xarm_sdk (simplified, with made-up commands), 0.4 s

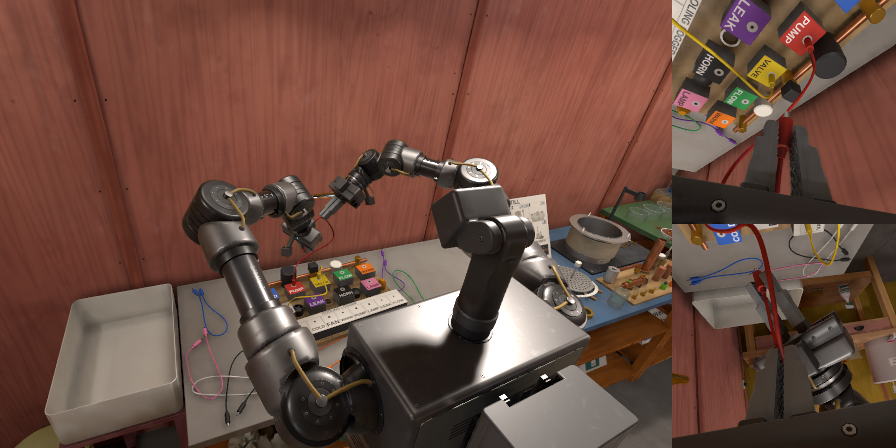R 642 -21 371, -12 77 -63, -99 -15 0, 3. L 648 35 265, 40 -31 -86, 83 51 20, 12. Camera -231 407 922, 76 -41 -51, -43 -90 7
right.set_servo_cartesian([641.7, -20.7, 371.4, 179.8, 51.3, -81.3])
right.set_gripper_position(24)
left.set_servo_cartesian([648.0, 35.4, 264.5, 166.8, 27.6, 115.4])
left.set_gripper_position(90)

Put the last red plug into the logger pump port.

right.set_servo_cartesian([642.0, -20.8, 371.8, 179.8, 51.3, -81.3])
right.set_gripper_position(333)
left.set_servo_cartesian([647.4, 35.4, 264.4, 166.8, 27.6, 115.4])
left.set_gripper_position(0)
